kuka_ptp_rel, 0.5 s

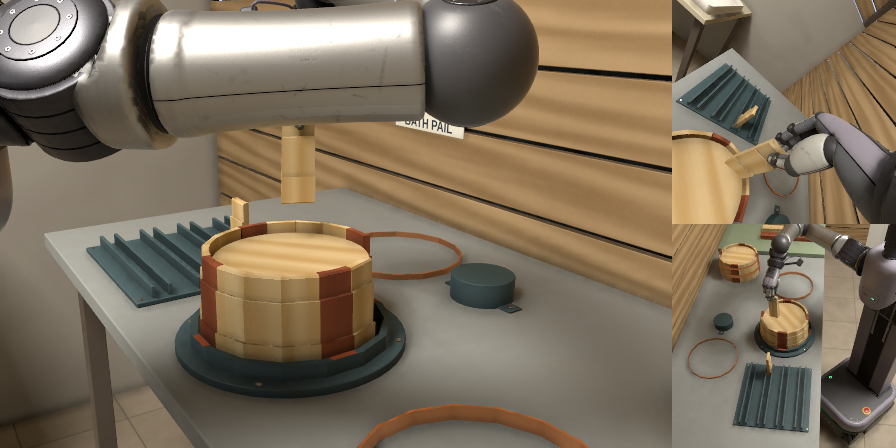R joints 136 88 62 125 -86 -63 11, 434 -226 257, 6 4 -100, 88 47 7, 4, tips 13 30 105, 21 47 106, 5 47 105, -8 36 47. Torso joints 773. Base. Camera -383 -457 380, 93 21 -29, 22 -98 0

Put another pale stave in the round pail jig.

PTP_REL {A1 1.80, A2 7.52, A3 0.79, A4 -12.86, A5 17.54, A6 -13.27, A7 -38.58}
GRIP(0.0)
